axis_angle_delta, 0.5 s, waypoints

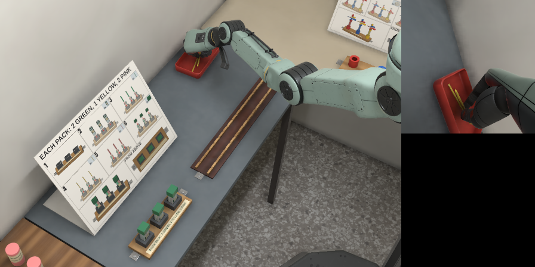R 762 -422 30, 12 -49 -87, 97 25 -1, 0, tips 18 46 149, 22 65 151, 8 53 83, -13 49 74. Base. Camera 132 928 1449, 26 -57 -78, -90 -43 1

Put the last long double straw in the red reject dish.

position: 0.0 0.0 -0.2; rotation: -0.55 -0.71 0.45 0.1; thumb: 0.0 -0.2 0.0; index: 0.0 0.2 0.0; middle: 0.0 0.0 0.0; ring: 0.0 -0.1 0.1
base: 0.0 0.0 0.0
